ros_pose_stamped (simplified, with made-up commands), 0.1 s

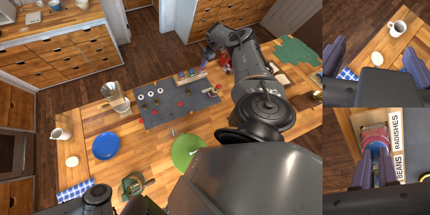R 293 -808 1056, 0 0 -100, -83 55 0, 13. L 613 440 1362, 71 0 -70, 0 -100 0, 94. Base. Head -54 69. Camera 192 -46 1768, 21 -30 -93, -81 -58 0
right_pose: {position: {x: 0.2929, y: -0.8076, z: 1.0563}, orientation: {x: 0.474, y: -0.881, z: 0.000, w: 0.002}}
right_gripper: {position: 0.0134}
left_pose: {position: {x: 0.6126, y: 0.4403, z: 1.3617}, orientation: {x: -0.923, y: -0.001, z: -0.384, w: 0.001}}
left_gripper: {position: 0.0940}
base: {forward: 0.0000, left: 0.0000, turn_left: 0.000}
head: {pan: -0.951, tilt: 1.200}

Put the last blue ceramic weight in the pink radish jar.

right_pose: {position: {x: 0.2936, y: -0.8079, z: 1.0357}, orientation: {x: 0.474, y: -0.881, z: 0.000, w: 0.001}}
right_gripper: {position: 0.0085}
left_pose: {position: {x: 0.6127, y: 0.4405, z: 1.3617}, orientation: {x: -0.923, y: -0.001, z: -0.384, w: 0.001}}
base: {forward: -0.0001, left: -0.0001, turn_left: 0.000}
head: {pan: -0.948, tilt: 1.200}
